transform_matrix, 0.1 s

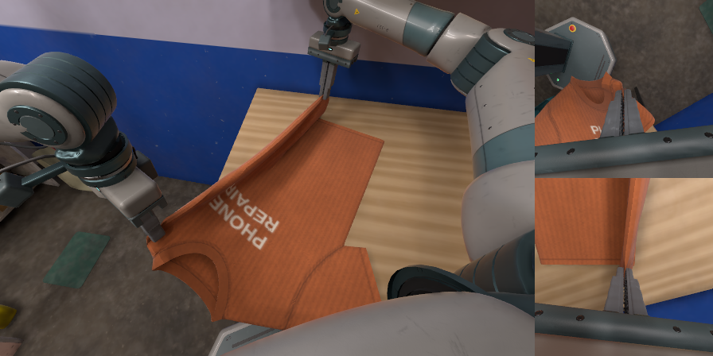R 693 -428 918, 4 -6 -100, 85 53 1, 3. L 366 101 955, -4 4 -100, 85 53 -1, 3. Base. Head -20 52. Camera 126 -27 1346, 57 -21 -79, -34 -94 0
right matrix: -0.524 0.851 0.043 0.693 0.849 0.526 -0.056 -0.428 -0.070 0.007 -0.998 0.918; gripper: 0.003
left matrix: -0.528 0.849 -0.036 0.366 0.847 0.529 0.045 0.101 0.057 -0.007 -0.998 0.955; gripper: 0.003
base: 0.000 0.000 0.000
head: -0.349 0.908

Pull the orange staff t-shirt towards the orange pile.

right matrix: -0.448 0.893 0.032 0.654 0.892 0.449 -0.047 -0.411 -0.056 0.007 -0.998 0.918; gripper: 0.001
left matrix: -0.452 0.892 -0.029 0.375 0.890 0.453 0.057 0.146 0.064 -0.001 -0.998 0.958; gripper: 0.000
